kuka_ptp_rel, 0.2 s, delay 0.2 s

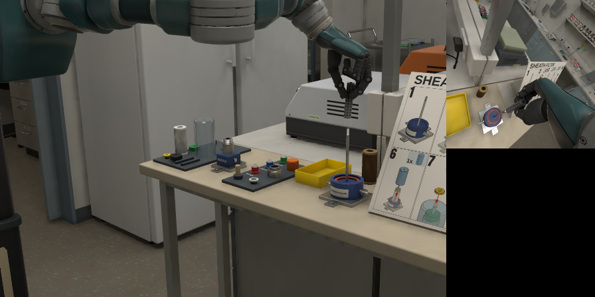R joints 70 82 -70 109 51 -81 77, 505 -452 232, 2 0 -100, 67 -74 1, 4, tips 14 39 124, 24 60 126, 6 55 125, -10 43 56, -22 42 51. Torso joints 836. Base. Camera -475 -1179 462, 63 72 -27, 74 -67 -4

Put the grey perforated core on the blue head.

PTP_REL {A1 0.00, A2 0.05, A3 -0.01, A4 0.03, A5 0.02, A6 0.03, A7 0.00}
GRIP(0.0)
